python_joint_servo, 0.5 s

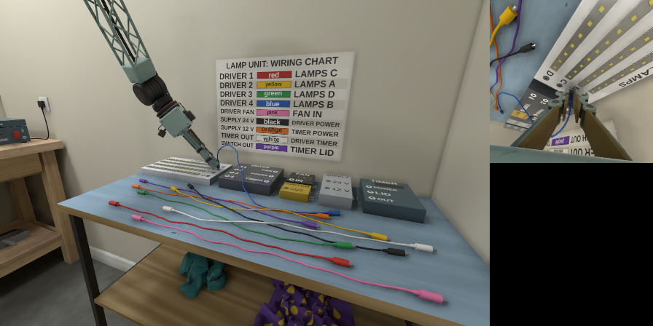R joints 2 50 101 -78 31 126, 928 -201 904, 31 -52 -80, 86 52 -1, 12. Torso joints 145. Camera 186 -648 1155, 89 36 -29, 38 -92 0
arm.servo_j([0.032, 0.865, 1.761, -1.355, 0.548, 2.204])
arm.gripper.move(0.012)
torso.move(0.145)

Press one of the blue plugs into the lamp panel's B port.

arm.servo_j([0.034, 0.872, 1.750, -1.355, 0.540, 2.199])
arm.gripper.move(0.000)
